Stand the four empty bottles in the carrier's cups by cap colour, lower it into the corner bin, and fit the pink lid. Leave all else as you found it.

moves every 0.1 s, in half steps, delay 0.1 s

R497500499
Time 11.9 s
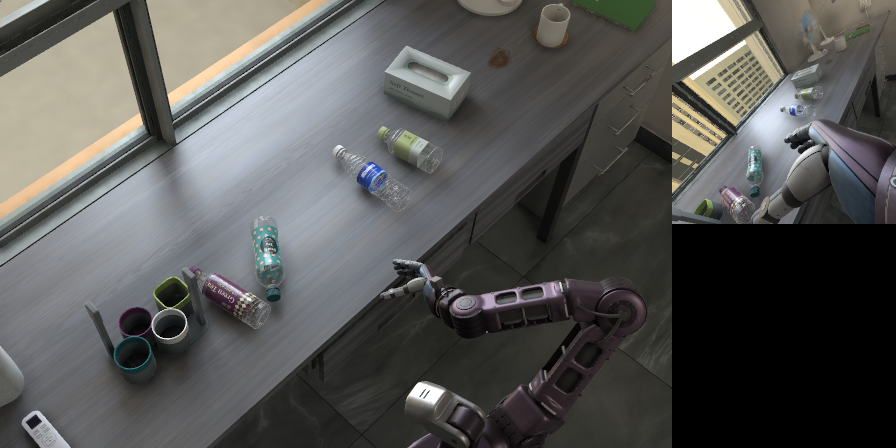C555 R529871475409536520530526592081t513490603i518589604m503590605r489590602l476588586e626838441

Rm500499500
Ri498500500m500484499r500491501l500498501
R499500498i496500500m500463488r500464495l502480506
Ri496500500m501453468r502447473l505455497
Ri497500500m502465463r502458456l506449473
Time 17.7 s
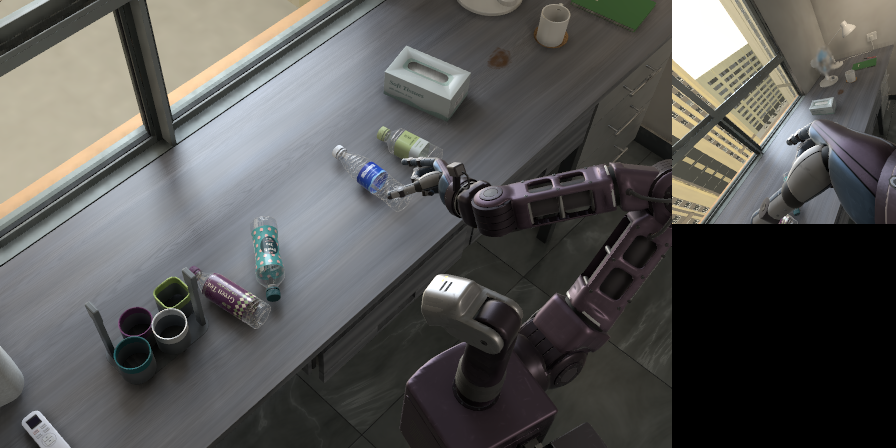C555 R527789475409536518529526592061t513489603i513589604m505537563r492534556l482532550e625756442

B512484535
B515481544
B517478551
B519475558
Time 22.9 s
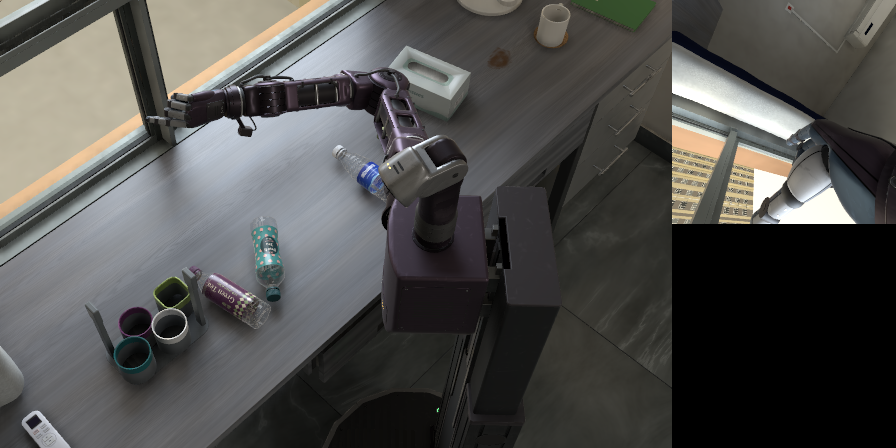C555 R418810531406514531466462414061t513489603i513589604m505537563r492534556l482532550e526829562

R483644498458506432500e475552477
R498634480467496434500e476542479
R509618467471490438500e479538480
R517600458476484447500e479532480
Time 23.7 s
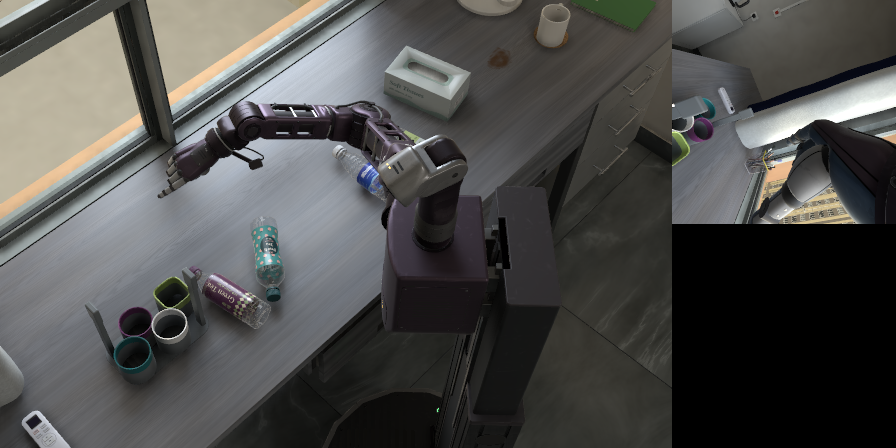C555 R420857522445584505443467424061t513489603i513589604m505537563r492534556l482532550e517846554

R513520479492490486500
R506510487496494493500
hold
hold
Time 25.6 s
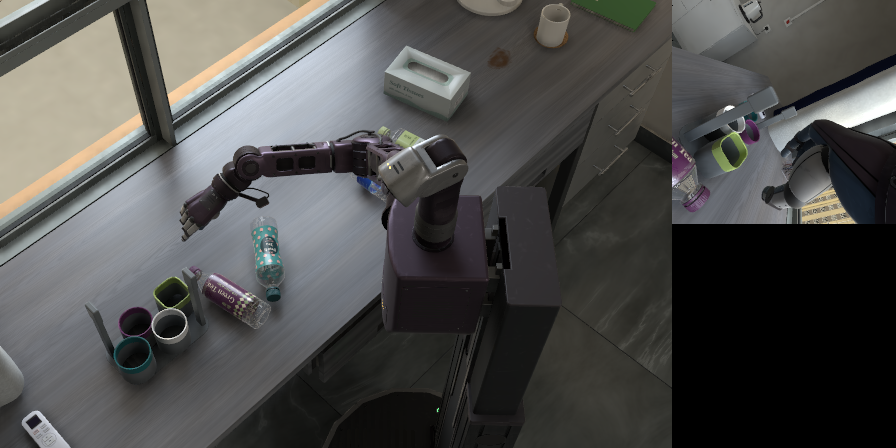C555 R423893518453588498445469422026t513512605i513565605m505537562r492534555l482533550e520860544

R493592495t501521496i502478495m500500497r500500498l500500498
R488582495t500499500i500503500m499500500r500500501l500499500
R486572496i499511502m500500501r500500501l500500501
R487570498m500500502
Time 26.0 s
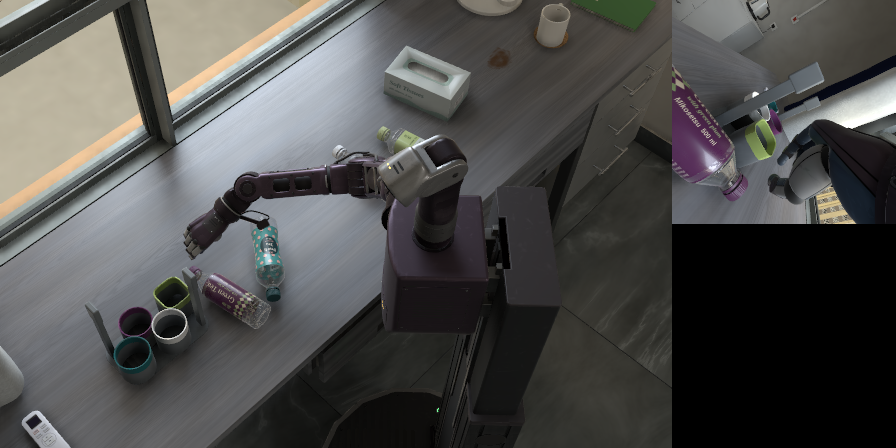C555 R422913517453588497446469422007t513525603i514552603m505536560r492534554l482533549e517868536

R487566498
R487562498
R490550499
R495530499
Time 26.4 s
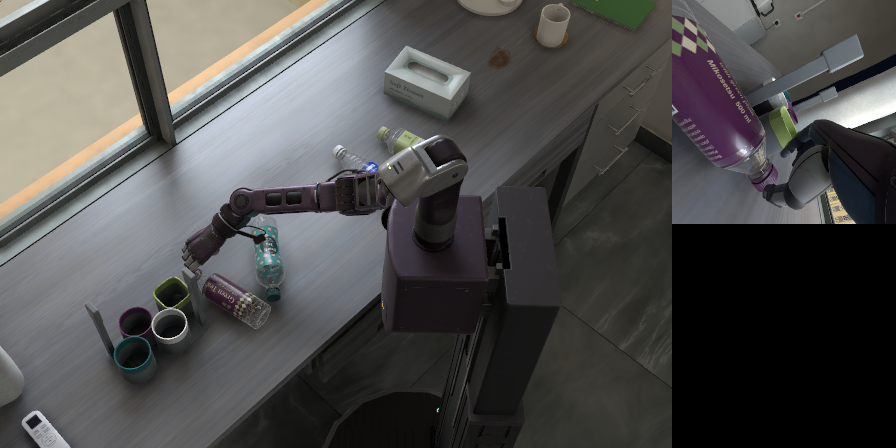C555 R419926517453588497446469422025t513514604i513565606m505536562r492534555l482533550e511871527

hold
hold
hold
Rt500505500i500495500
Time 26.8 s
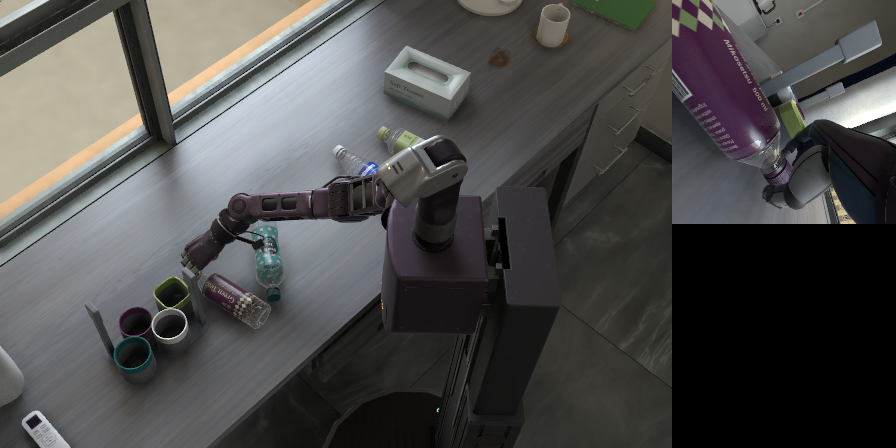C555 R418930517453588498446469422025t513513604i513565606m505536562r492534555l482533550e508872525

hold
Rt500505500i500494500
Rt500504500i500494500
Rt500501500i500499500
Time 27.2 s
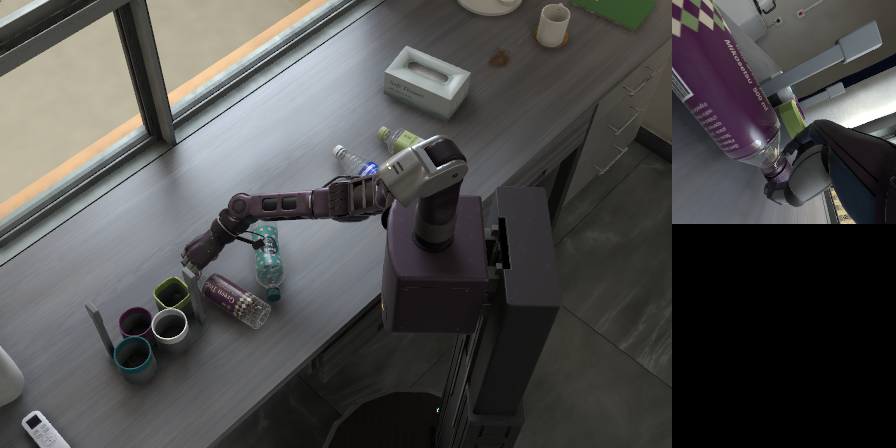C555 R418930517453588498446470421019t513517604i513561606m505536562r492534555l482533550e508872525

Rt500502500i500496499m500500499r500500499
R504484502m500500498r500500498l501500499
R508460509t500504499i500495499l501500498
R513432515t500505499m500500498r500500498
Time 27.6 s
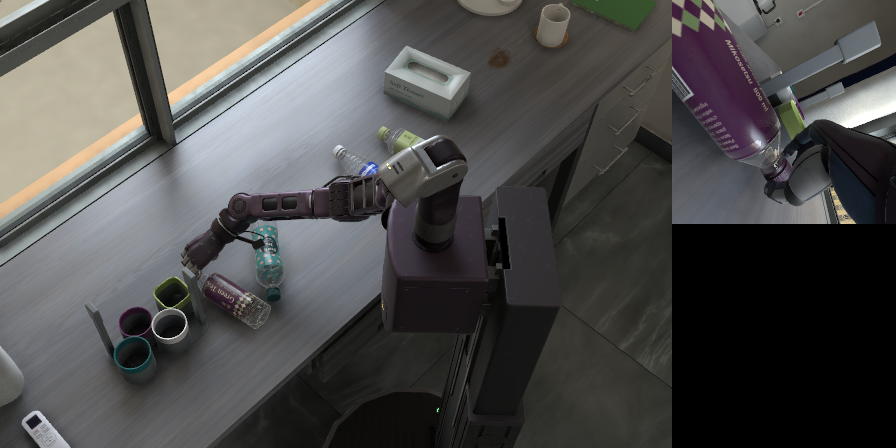C555 R418930517453588498446470422018t513517605i513559606m505536562r492534555l482533550e509872525

R517414518502500499500t500504499
R514402517505500497500
R510398513509500495500
R504398502514498492500
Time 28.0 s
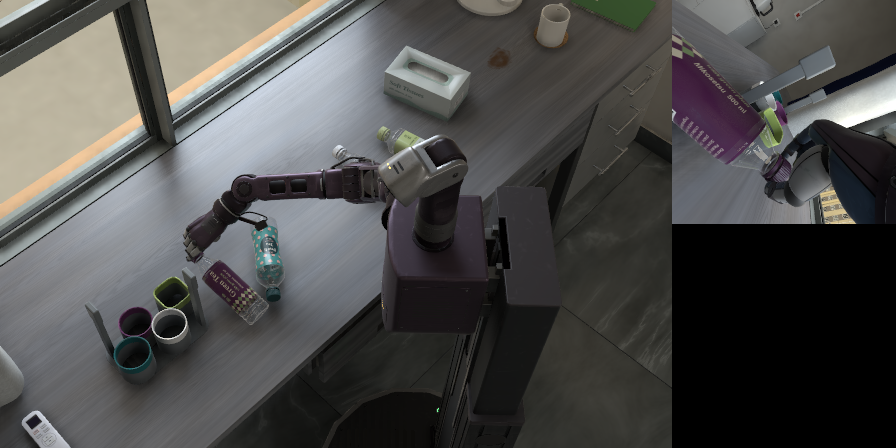C555 R421914521454589500446472421018t513518604i512559605m505537560r492534553l482533548e516867536

R499400491519498489500
R507410475521500488500
R528432456519500489500
R546454444515500489500
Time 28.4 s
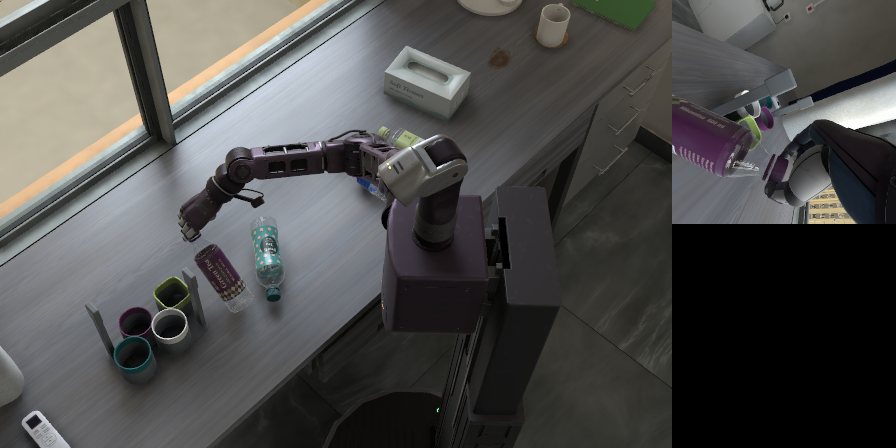C555 R422894521460591511445485418018t513517604i512559605m505537560r492534553l482533548e516857545

R553468440513498490500
R551478443509498492500
R546488451507500496500
R541494458505500497500
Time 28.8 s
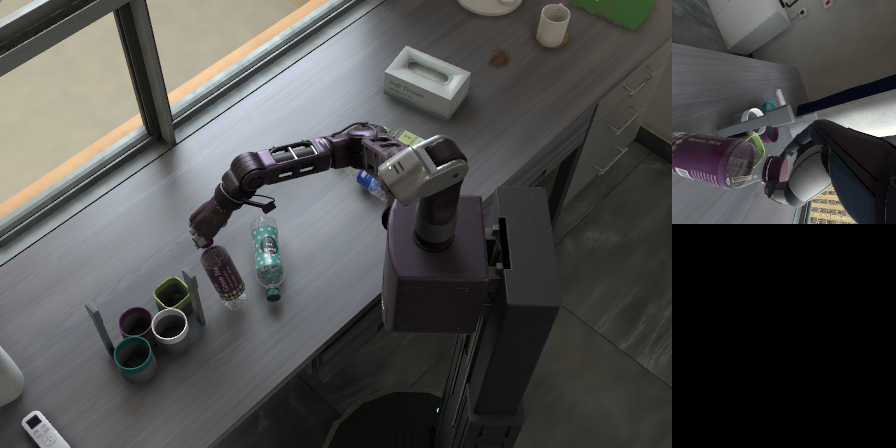C555 R431887510465592520445497417018t513518604i512559605m505537560r492534553l482533548e518855548

R534496467
R524498477501500497500
hold
hold
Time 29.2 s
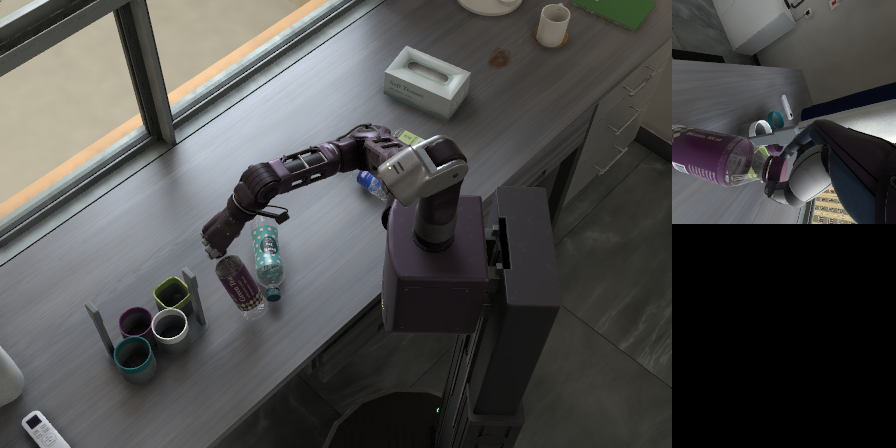C555 R438886504467592522444500417018t513518604i512559605m505537560r492534553l482533548e520856548

R501500497
hold
R501494497t500506499i501494499
R501468497t500511498i501490498m500500498r500501498l500501498
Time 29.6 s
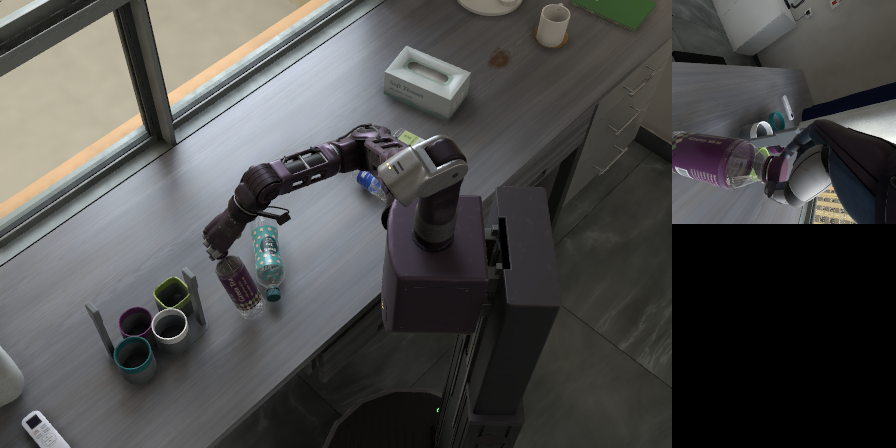C555 R439886503467592522444500417018t513518604i512559605m505537560r492534553l482533548e520856548

R497438499t500512498i501489498m500500497r500500498l500500498
R491412505501496502500r500500498l500500498
R478402510502494503500i502489497m500500497r500500498l500500498e464452521
R454414524503488510500t501511498i502488497r500500498e460448518
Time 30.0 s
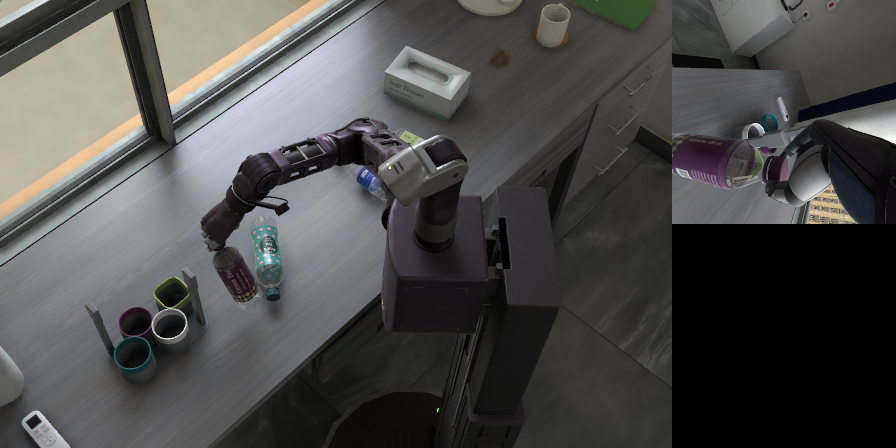C555 R438878503467592522444500417016t512519604i512558606m505537557r492534551l482533546e517852550

R429438536503484514500m500500498r500500498l500501498
R408460532504482516500
R398472515505482518500m500501498r500501499
R398484483504484516500
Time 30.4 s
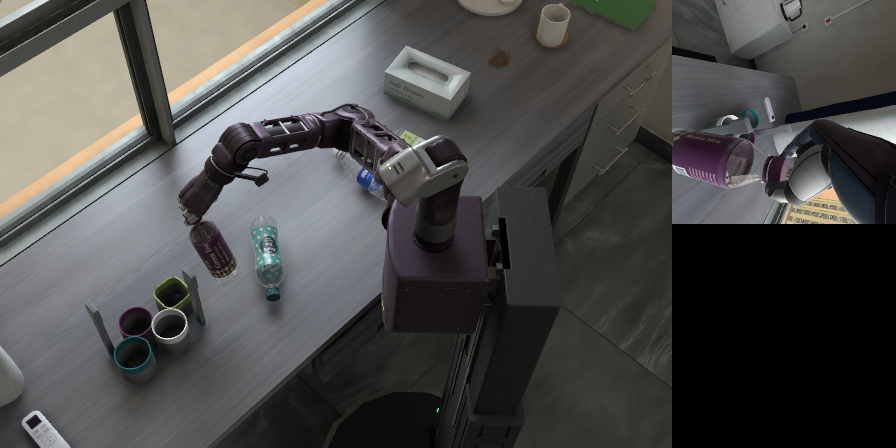C555 R427863509459589520452498412016t512518604i513558605m505537555r492534549l482534544e507845551

R401492455505486513500
R407498434503490510500
R414500422503492510500r500501499l500501499
R422502416502492508500
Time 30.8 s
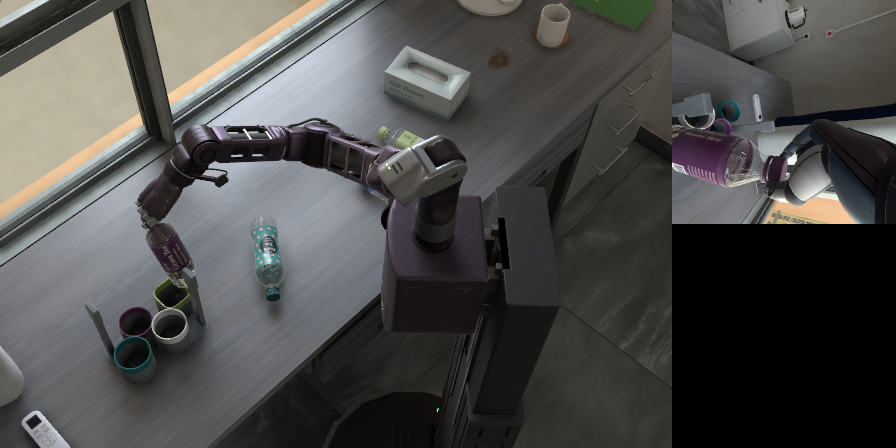C555 R404860504448584517463496407017t512518604i513558605m505538553r492535548l482534544e491846539

R430504411502494508500
R443510413501496506500
R457518425503496505500
R476526454502498503500
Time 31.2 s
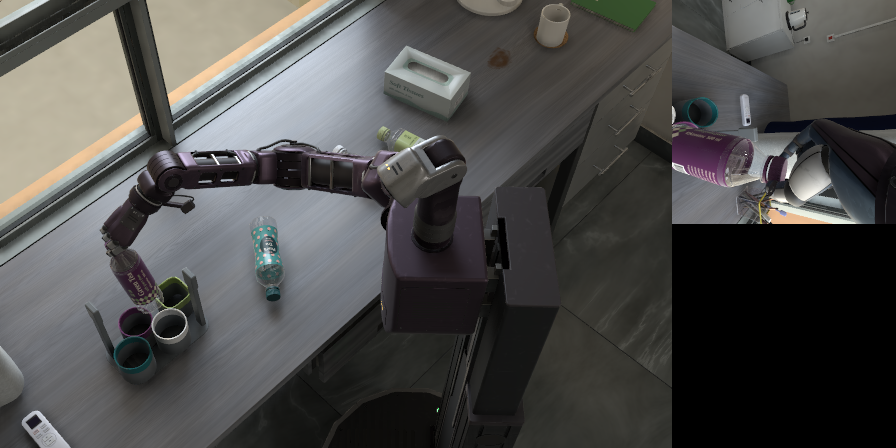C555 R391860489444582516467496406017t512518604i513558605m505538553r492536547l482535543e478845525

R493530479
R503522494
R502508496
hold
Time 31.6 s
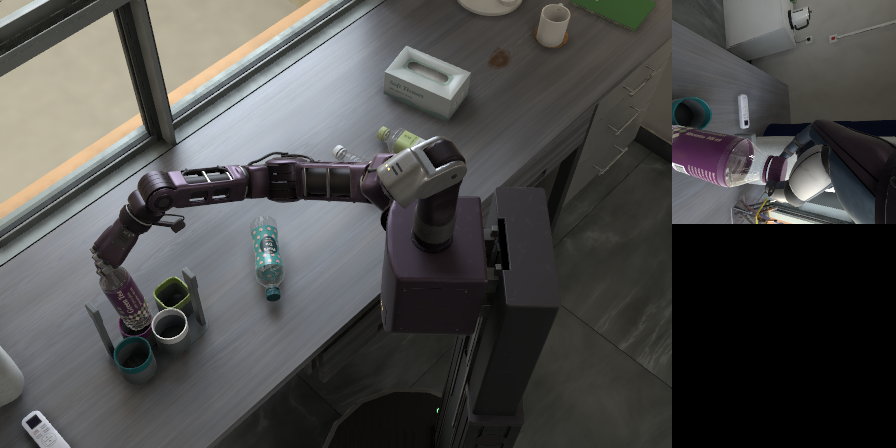C555 R386865481443580516468496405017t512518604i513558605m505538553r492536547l482535543e476847520

hold
hold
hold
hold
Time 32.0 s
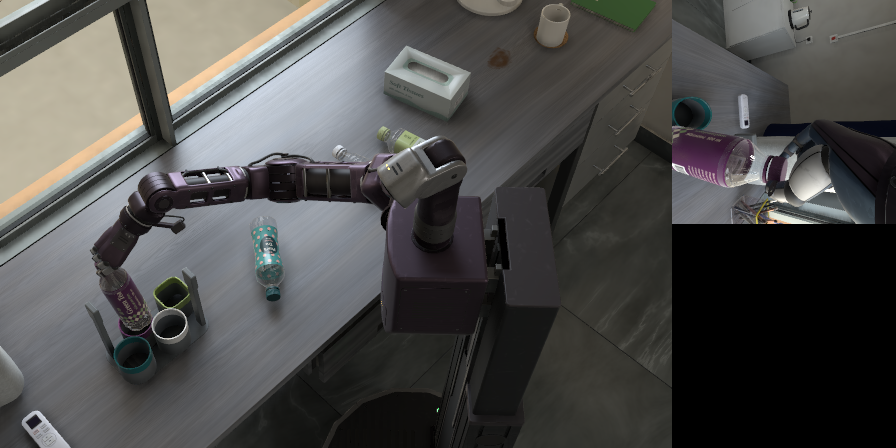C555 R386866481443580516468496405017t512518604i513558605m505538553r492536547l482535543e476847519

R504498500
hold
hold
hold
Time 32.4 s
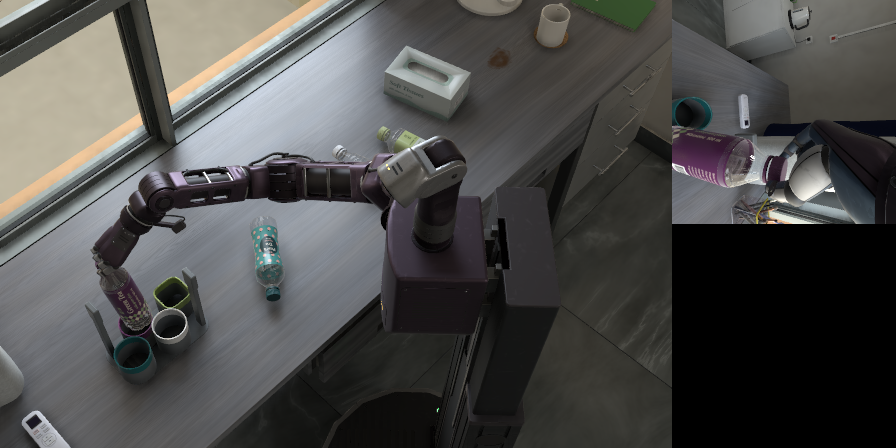C555 R386866481443580516468496405017t512518604i513558605m505538553r492536547l482535543e476847520

R502500496
hold
hold
hold
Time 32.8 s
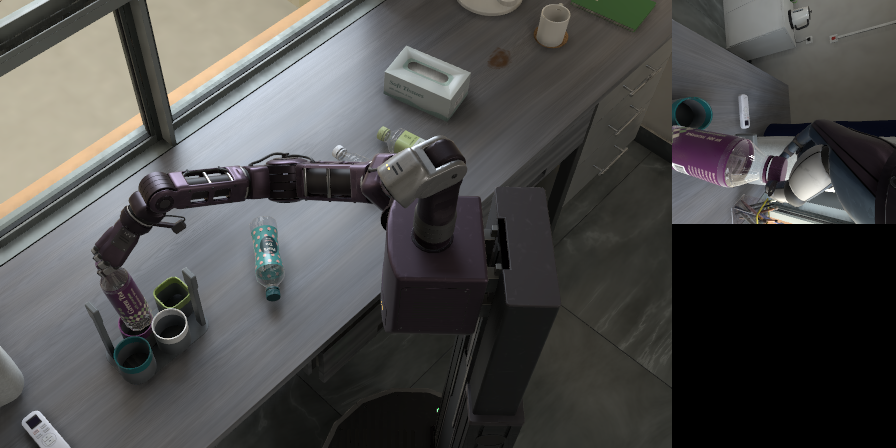C555 R386866481443580516468496405017t512518604i513558605m505538553r492536547l482535543e476847520

hold
hold
hold
R497500499
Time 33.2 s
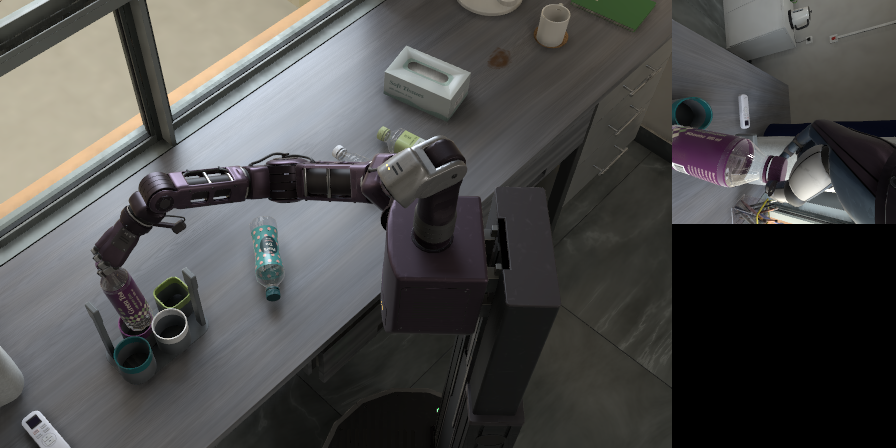C555 R386866481443580516468496405017t512518604i513558605m505538553r492536547l482535543e476847520

R495504499
R495506499
R497508499
R499508498
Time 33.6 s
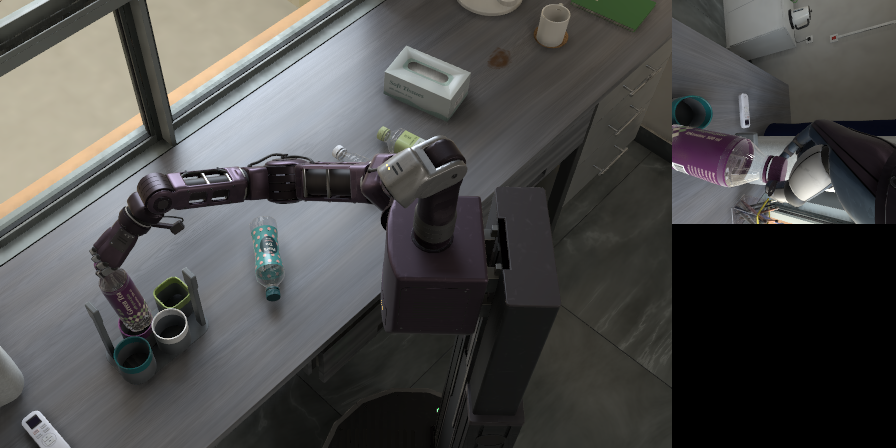C555 R385867481443580516468496405017t512518604i513558605m505538553r492536547l482535543e476847519

R497508499
R496504500
R493500500
R491498501
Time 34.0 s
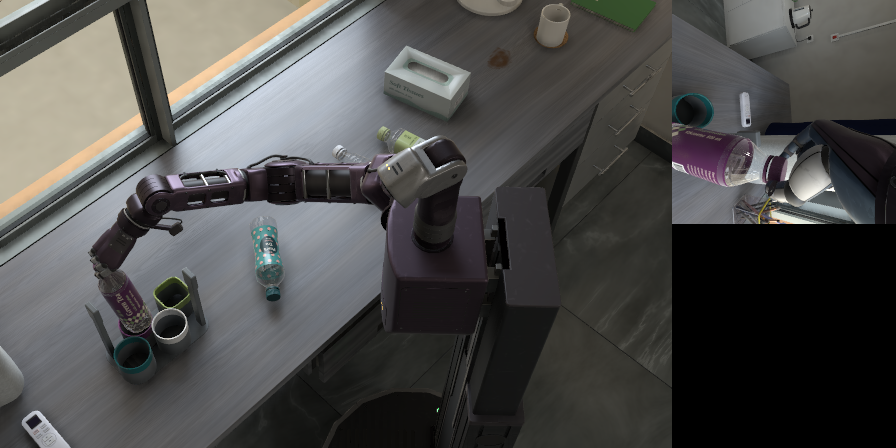C555 R384869482443580516468496405017t512518604i513558605m505538553r492536547l482535543e475847518

R491500501
R494504501
R497506499
R500508500
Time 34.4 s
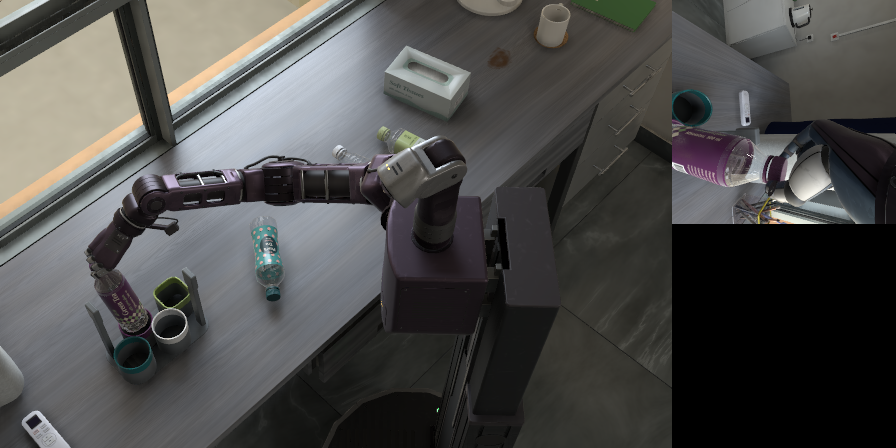C555 R382869482443580516468496405017t512518604i513558605m505538553r492536547l482535543e474846517

R500510500
R500510500
R501508497
hold
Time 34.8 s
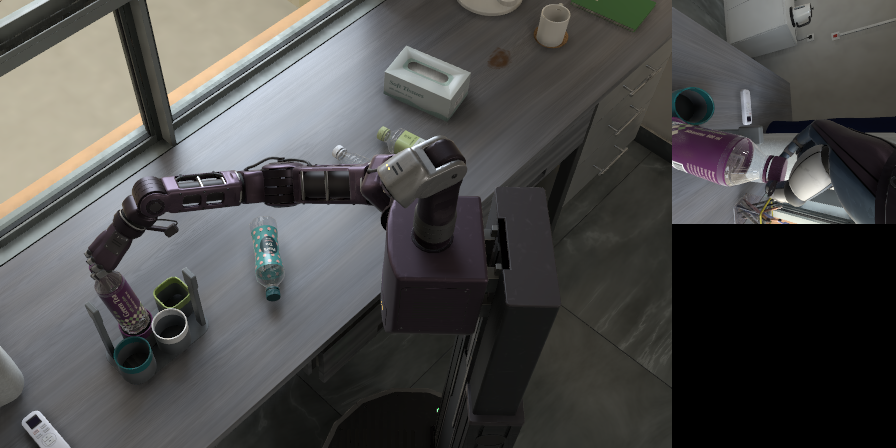C555 R381871483443580516468496405017t512518604i513558605m505538553r492536547l482535543e474847516

hold
hold
R525506491503500510500
R547518485506500519500
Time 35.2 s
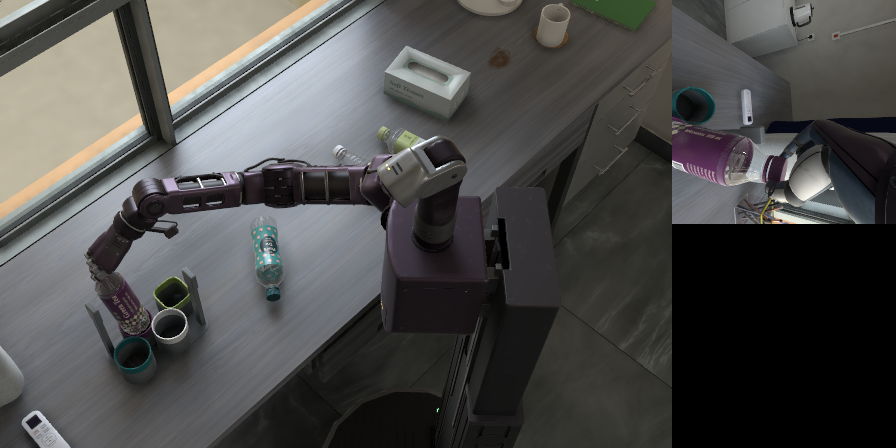C555 R381872483443580516468496405017t512518604i513558605m505538553r492536547l482535543e474847516

R556538482507500524500
R550550483506500522500
R533558486505500513500
R520552491504500507500
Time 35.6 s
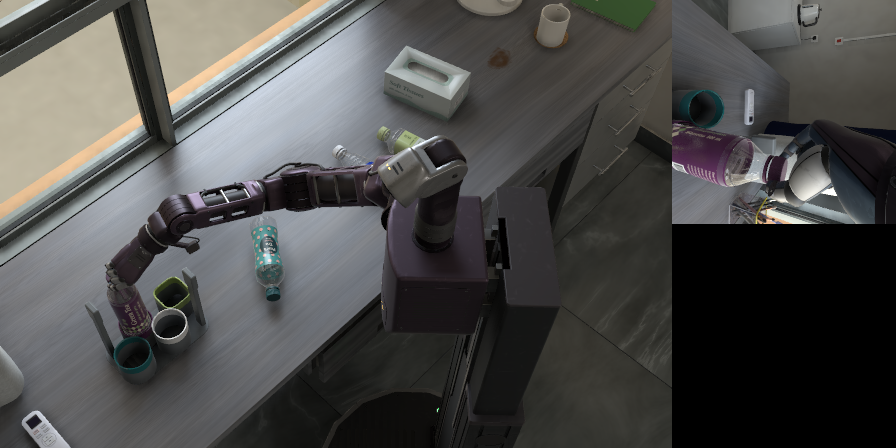C555 R390879480432571519469496405017t512518604i513558605m505538553r492536547l482535543e485857521

R509534495502500503500
hold
hold
hold
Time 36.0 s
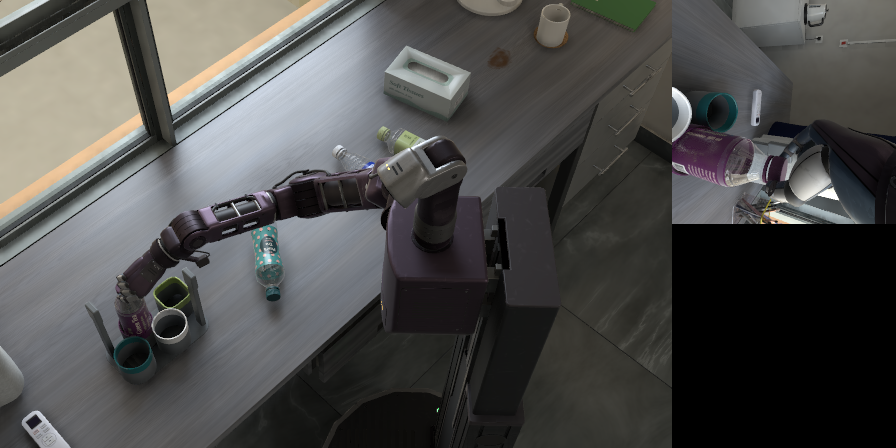C555 R392886479429568521469496405017t512518604i513558605m505538553r492536547l482535543e488861521

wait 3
R501498497
hold
R501498497
hold
hold
Rt501506499i501495499
Rt501500500i500499500
Rt500498500i500502500
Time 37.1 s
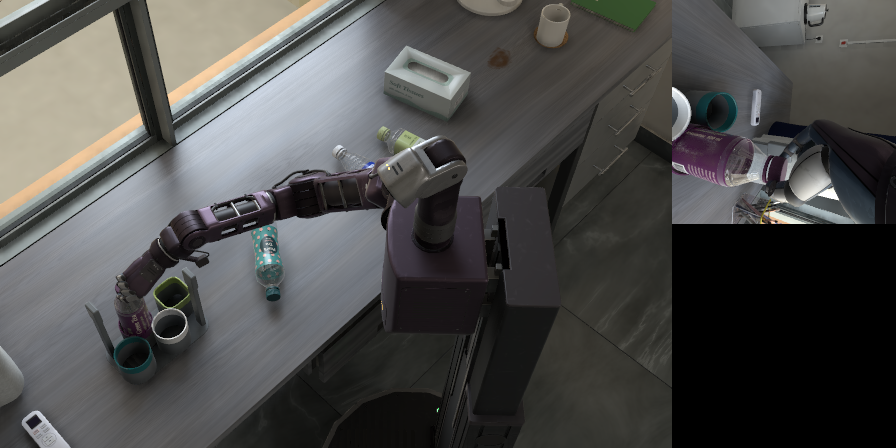C555 R392886479430568520469496405017t512518604i513558605m505538553r492536547l482535543e488861521

Rt500496500i500504500
Rt499490500i500511500m500499502r500500501l500500501
Rt499492500m500500505r500497503l501497503
Rt500495500m500500505r500499505l500499503
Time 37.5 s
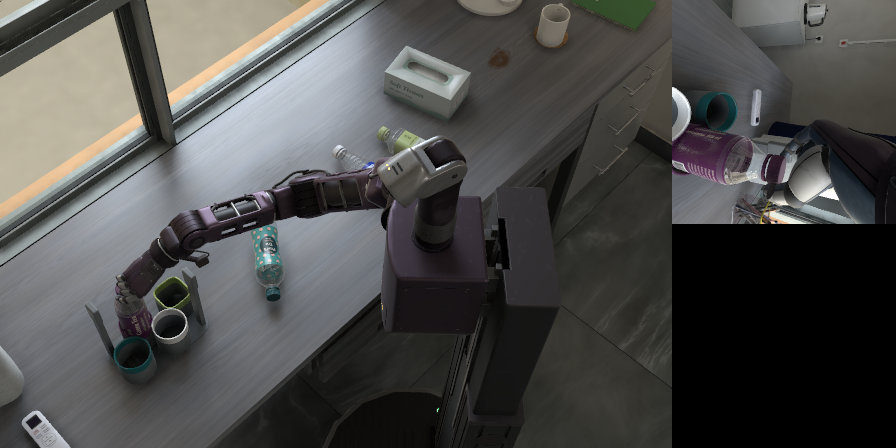C555 R392886479430568520469496405025t513513605i513564606m505537553r492536547l482535543e488861521

Ri500501500m500500505r500499503l500499505
R505484501m500500504r500500502
R512460509499498498500m500499504r500500502l501499503
R529452530499494494500t500501500l501499502
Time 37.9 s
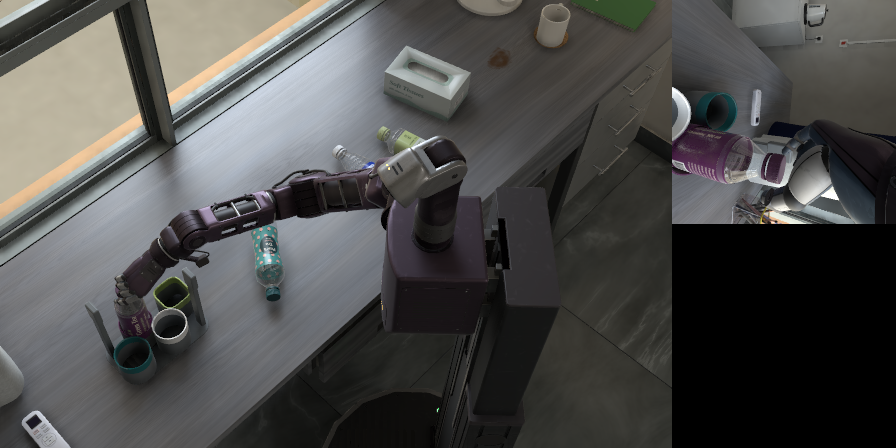C555 R392886479430568520469496405032t512508605i512570606m505537559r492534551l482533547e488861521

R552466555498490489500m500500501r500500502l500500501
R572484577498488485500l500500501
R578494584499488482500r500500502
R578500584499488482500
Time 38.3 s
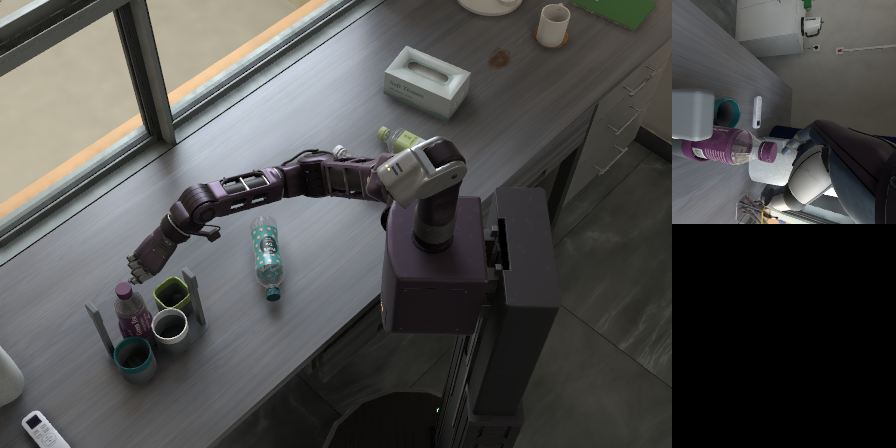C555 R401878489433572516474497404031t513509605i512569606m505537562r492534554l482533550e494856533

R577508583499486482500
R575522579499486482500
R571538575499488482500
R560560565498490485500
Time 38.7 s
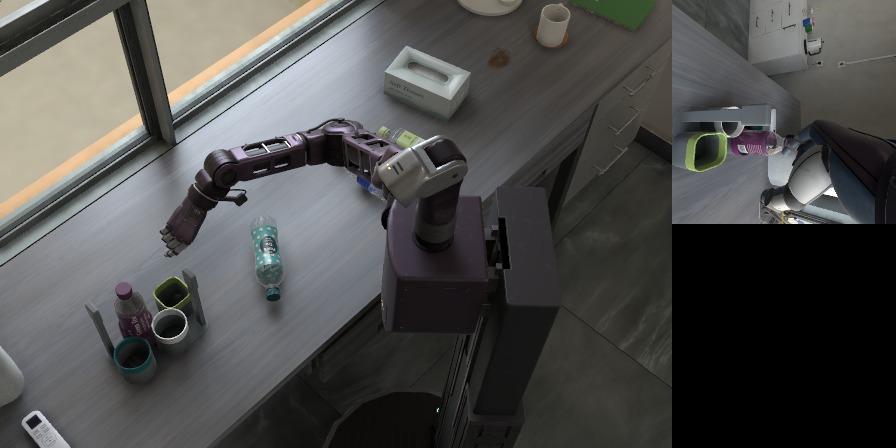C555 R417880506441580510482499402031t513509605i512569606m505537562r492534555l482533550e506849547

R548582551500490488500
R535594537499492491500
R524596526499496491500
R517586518500498493500
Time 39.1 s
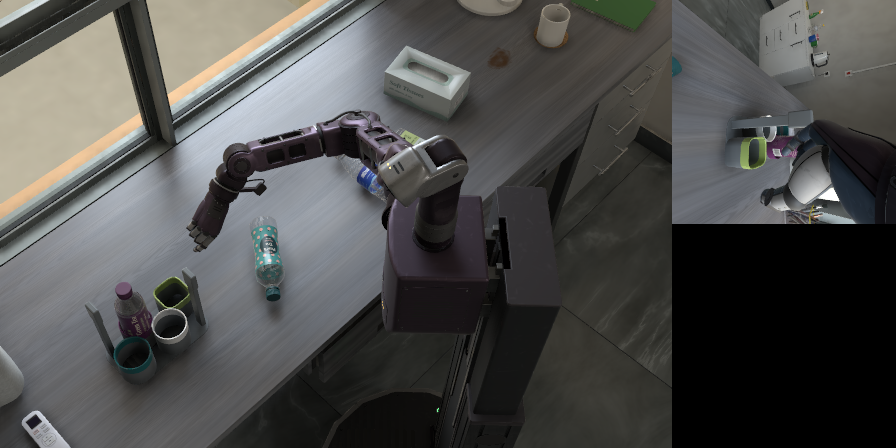C555 R426893516446584506489500401031t513509605i512569606m505537562r492534555l482533550e515849551

R513570511
R510544506501498497500
R505522501
hold
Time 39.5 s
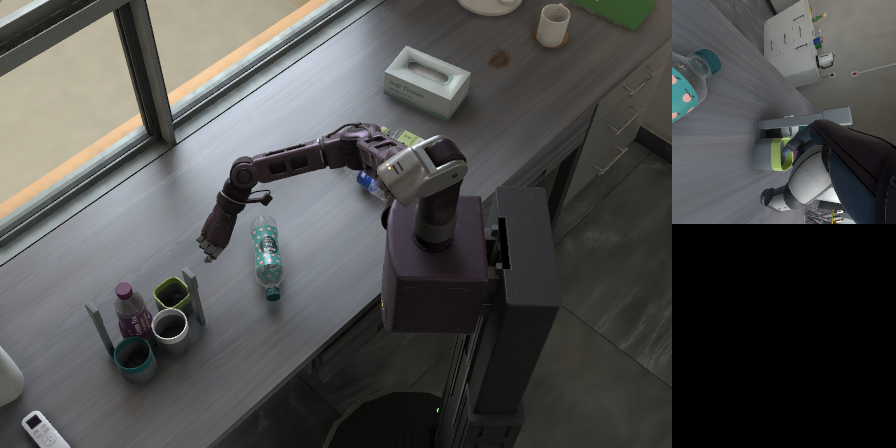C555 R430910520450586504491499400031t513509605i512569606m505537562r492534555l482533550e515855547

hold
hold
B499497498
B495491491
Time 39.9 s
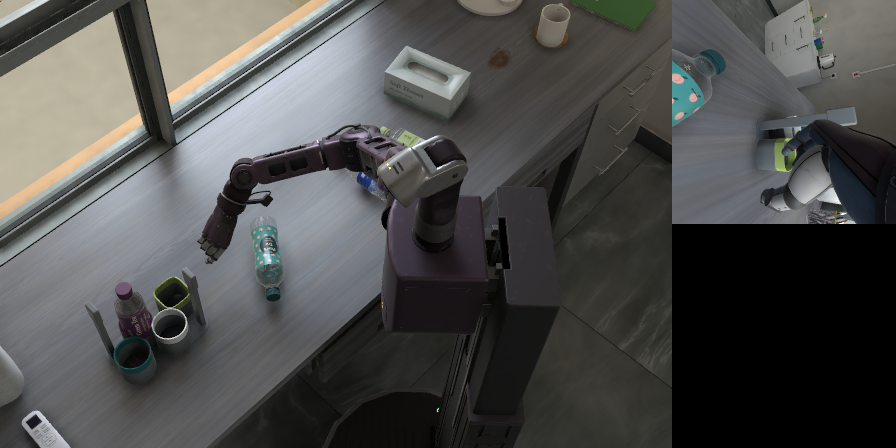C555 R430911520450587504491500400031t513509605i512569606m505537562r492534555l482533550e515855547

B490482480
B484472469
B479464460
B474457451
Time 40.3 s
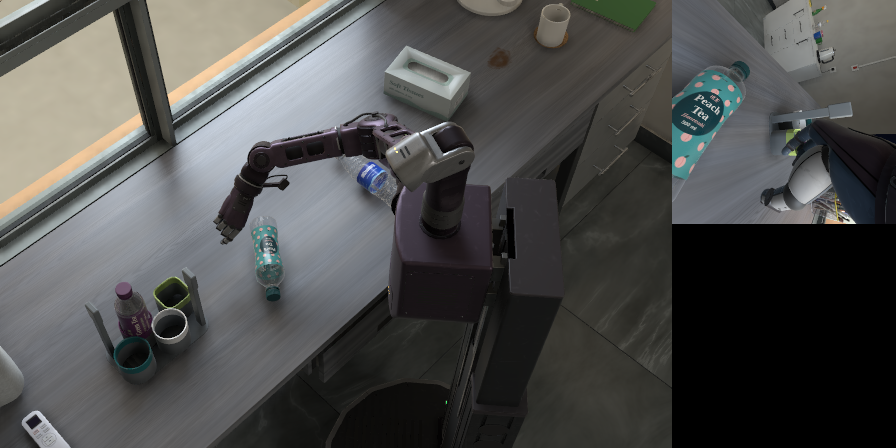C555 R441911537451587508484500401031t513509605i512569606m505537562r492534555l482533550e525855556

B471452445
B468448441
B467447440
B466446438
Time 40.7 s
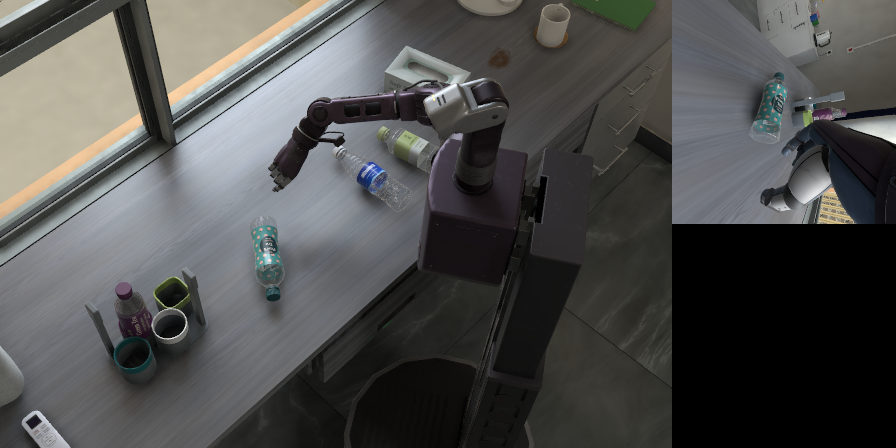C555 R472911576453587516467500405031t513509605i512569606m505537562r492534555l482533550e556855579

B468448440
B470451444
B473455450
B477462457
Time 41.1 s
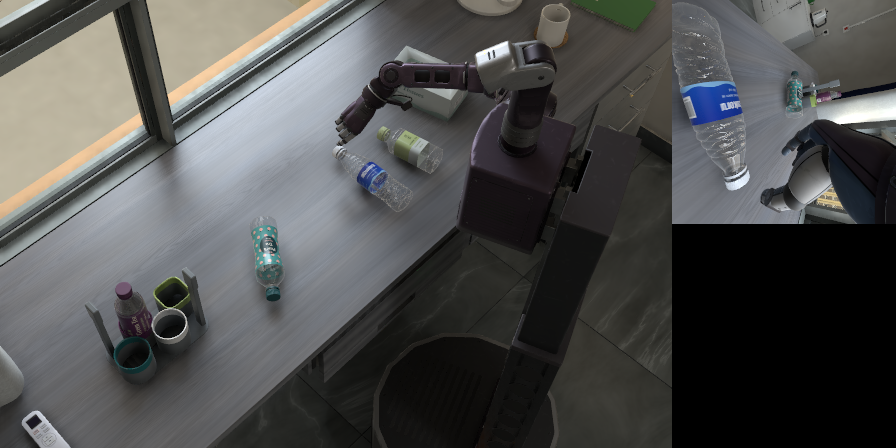C555 R507911606456587523453500412031t513509605i512569606m505537562r492534555l482533550e595855598

B482470465
B488478476
B493488487
hold
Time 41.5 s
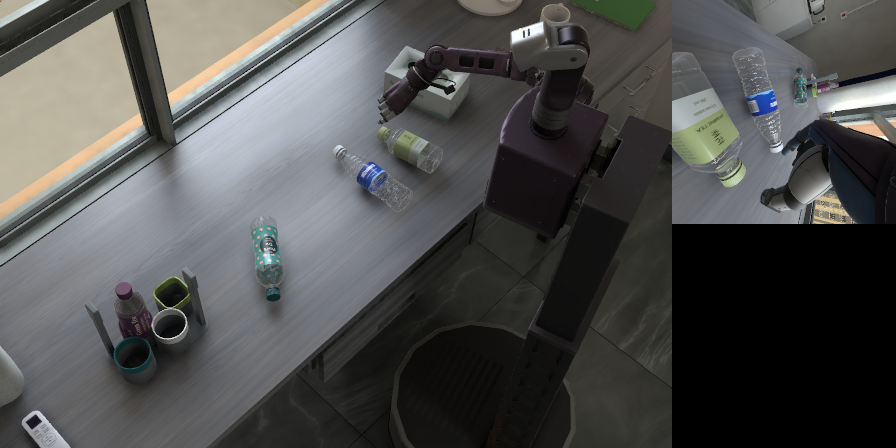C555 R534910624458587528443499418031t513509605i512569606m505537562r492534555l482533550e620855606

hold
hold
hold
hold
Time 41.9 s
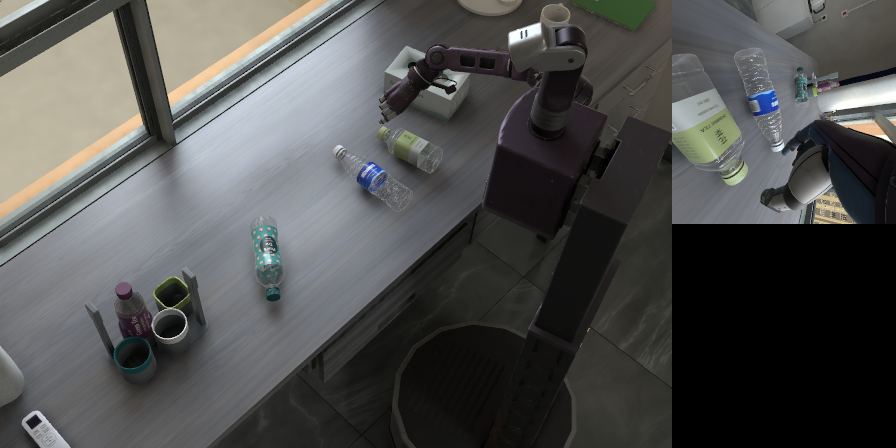C555 R534910624459587528443500418031t513509605i512569606m505537562r492534555l482533550e622855606

hold
hold
hold
R495528496t500499500i500501500
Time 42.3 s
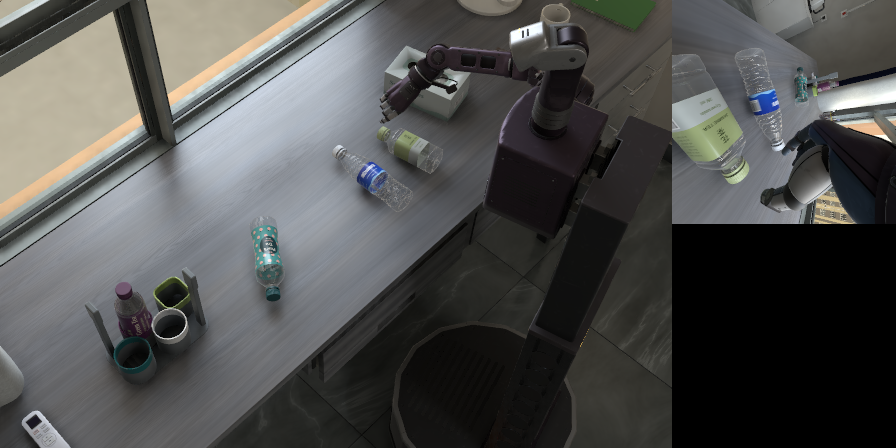C555 R535910624459587528443500418031t513509605i512569606m505537562r492534555l482533550e622855606

R492556498500502500500
R488576500
R484576504
R484568504
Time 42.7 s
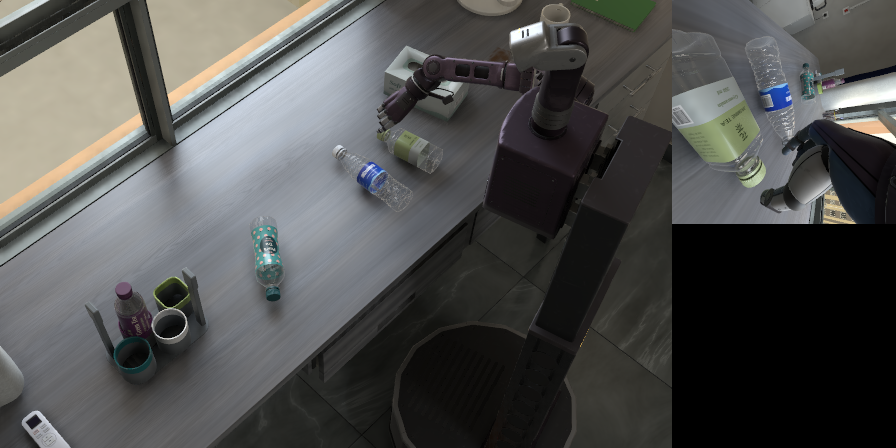C555 R533922624459587528443499418032t513508605i512570606m505537562r492534555l482533550e618860603

R489550504
R495528503
hold
hold
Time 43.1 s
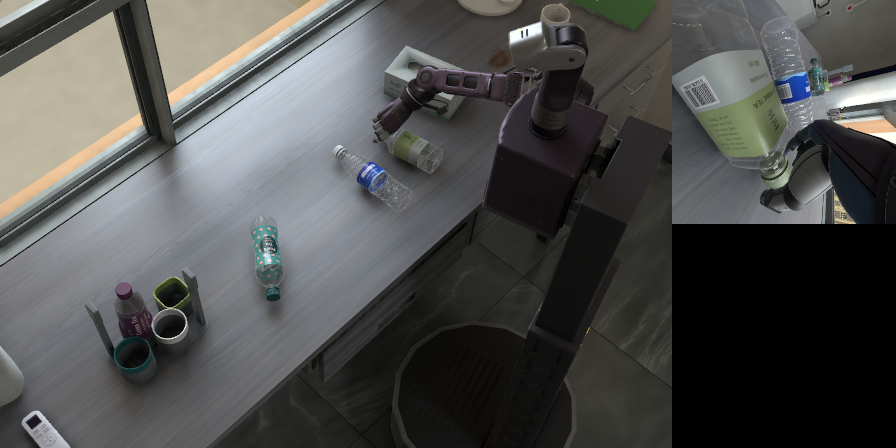C555 R531931625459587528443499418032t513508605i512570606m505537562r492534555l482533550e609865599

hold
Rt500505500i500496500
hold
R501500497
Rt500504500i500495500
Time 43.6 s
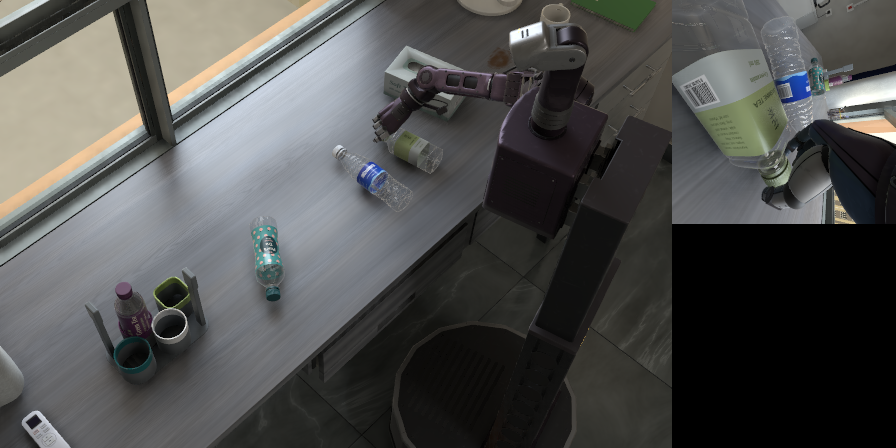C555 R531931626459587528443500418027t513512605i512567606m505537562r492534555l482533550e609865599

Rt500504500i500495500
Rt500504500i500494500
Rt500504500i500493500
Rt500501500i500497500
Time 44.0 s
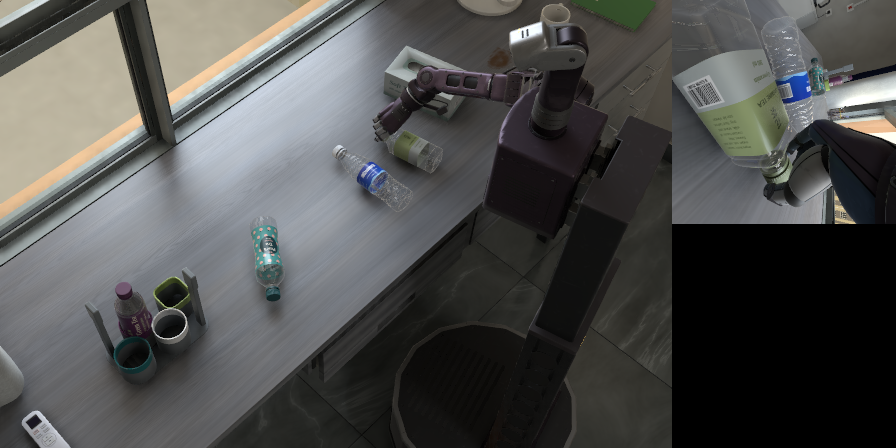C555 R531931626459587528443500418021t513516605i512562606m505537562r492534555l482533550e609865599

Rt500502499i500497499m500500499r500500499l500500499
hold
R501482497m500500499r500500498l500500498
R504456495m500500499
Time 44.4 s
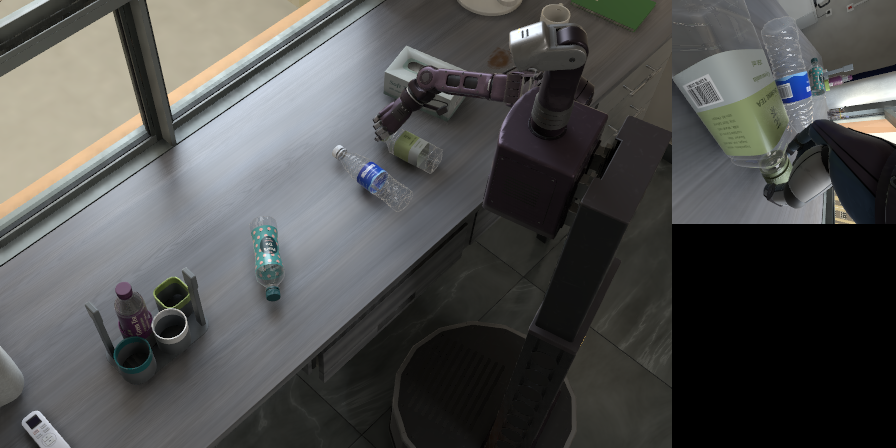C555 R531931626459587528443500418021t513515604i512561606m505537561r492534555l482533550e609865599

R511426491499500498500
R515408487497500495500
R520400482493500488500
R523400480486500480500e530440540
